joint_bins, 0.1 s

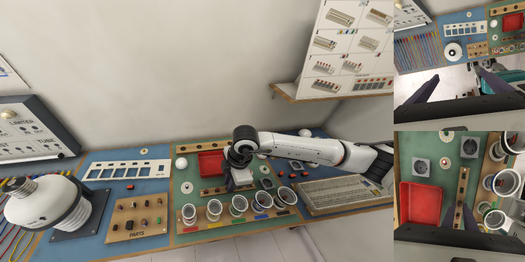R joints 65 43 -81 117 -110 91 -19, 376 -156 38, 0 0 -100, -100 -4 0, 22. L joints 10 124 31 108 -41 112 -146, 268 350 450, 0 0 -100, 0 -100 0, 128. Torso joints 376. Base. Head -6 43. Camera 152 -8 550, 73 -7 -68, -10 -99 0

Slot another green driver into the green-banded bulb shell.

128 128 128 128 128 128 128 0 128 128 128 128 128 128 128 255 128 128 128 128 128 128
